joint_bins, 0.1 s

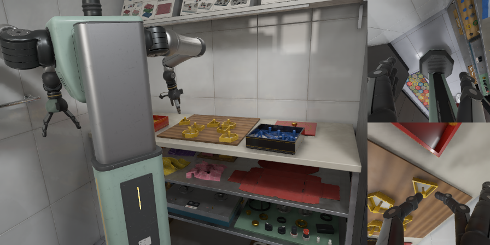R joints 77 69 -92 80 -75 -15 125, 501 -577 104, 3 -22 -97, 91 -39 12, 24, tips 0 -21 145, 23 102 129, 0 20 147, -23 102 130. L joints 113 28 -127 132 -58 -2 -85, 371 135 166, 0 0 -100, -4 -100 0, 126, tips 0 76 145, 23 -74 147, 0 -74 147, -23 -74 147. Torso joints 787. Base. Camera -961 277 495, 82 -50 -27, -53 -84 -7

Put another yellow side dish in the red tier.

125 131 127 128 133 128 125 49 128 128 128 128 128 128 128 128 128 128 128 128 128 128 128 128 128 128 128 255 128 128 128 128 128 128 128 128 128 128 128 128 128 128 128 128
